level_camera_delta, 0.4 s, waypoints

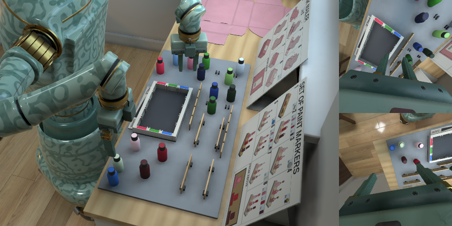R -134 736 605, 0 100 0, 28 0 96, 110. L 53 805 950, -1 100 0, 100 1 7, 36. Base. Camera 983, -1 74 68, 100 1 0

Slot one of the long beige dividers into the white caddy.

R500500500 L536565472499536499500 B500500500
